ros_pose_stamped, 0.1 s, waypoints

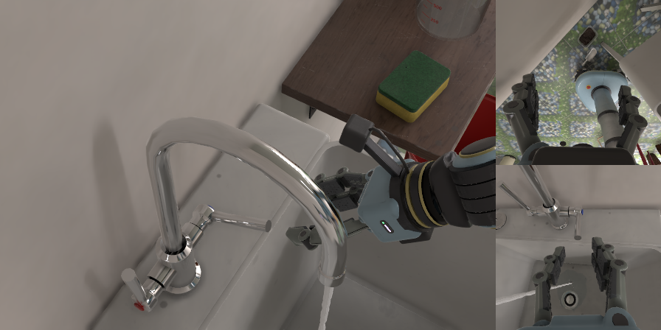R 452 -503 978, 63 -39 -67, -60 -79 -11, 40. L 502 241 927, 0 0 -100, 0 -100 0, 104. Camera 613 -84 1767, -12 -53 -84, -97 24 -1
right_pose: {position: {x: 0.4519, y: -0.5027, z: 0.9783}, orientation: {x: 0.860, y: -0.310, z: 0.398, w: 0.082}}
right_gripper: {position: 0.0401}
left_pose: {position: {x: 0.5016, y: 0.2410, z: 0.9269}, orientation: {x: -1.000, y: 0.000, z: 0.000, w: 0.000}}
left_gripper: {position: 0.1040}

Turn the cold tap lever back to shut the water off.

right_pose: {position: {x: 0.4533, y: -0.5013, z: 0.9702}, orientation: {x: 0.857, y: -0.310, z: 0.403, w: 0.080}}
left_pose: {position: {x: 0.5013, y: 0.2411, z: 0.9271}, orientation: {x: -1.000, y: 0.000, z: 0.000, w: 0.000}}
